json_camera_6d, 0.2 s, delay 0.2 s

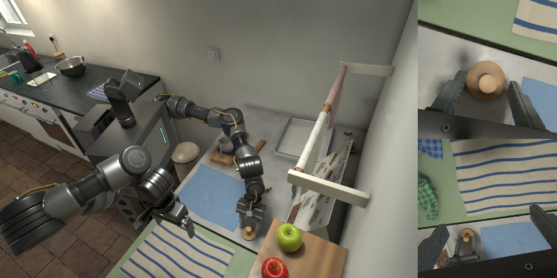R -105 269 776, 15 74 66, -88 -21 43, 110. L 164 365 1037, -4 92 38, -87 -22 43, 57. Base. Camera 1026, -14 -74 -66
{"right": {"position": [-0.105, 0.269, 0.776], "rotation": [-0.450, 0.644, -0.619, -0.881, -0.205, 0.426], "gripper": 0.110}, "left": {"position": [0.164, 0.365, 1.037], "rotation": [-0.484, 0.317, -0.816, -0.874, -0.216, 0.435], "gripper": 0.057}, "base": [0.000, 0.000, 0.000]}

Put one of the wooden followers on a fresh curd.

{"right": {"position": [-0.105, 0.269, 0.776], "rotation": [-0.450, 0.644, -0.619, -0.881, -0.205, 0.426], "gripper": 0.110}, "left": {"position": [0.165, 0.374, 1.042], "rotation": [-0.484, 0.317, -0.816, -0.874, -0.214, 0.436], "gripper": 0.057}, "base": [0.000, 0.000, 0.001]}
